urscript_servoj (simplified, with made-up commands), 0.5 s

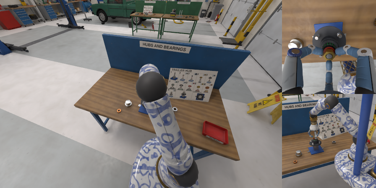R joints -45 36 -41 97 28 58 133, 522 125 157, 0 0 -100, -76 -65 0, 37, tips 0 -26 133, 23 13 132, -23 13 133. Torso joints 577. Base. Camera 18 156 759, 67 4 -75, 6 -100 0
servoj([-0.7846, 0.6225, -0.7225, 1.6972, 0.4802, 1.0074, 2.3253])
rq_move(189)
set_thumb([0.000, -0.026, 0.133])
set_index([0.023, 0.013, 0.132])
set_middle([-0.023, 0.013, 0.133])
set_torso([0.577])
set_base([0.000, 0.000, 0.0000])

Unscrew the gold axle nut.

servoj([-0.7674, 0.6155, -0.6960, 1.6964, 0.4606, 1.0013, 2.2315])
rq_move(212)
set_thumb([0.000, -0.020, 0.133])
set_index([0.016, 0.009, 0.132])
set_middle([-0.016, 0.009, 0.133])
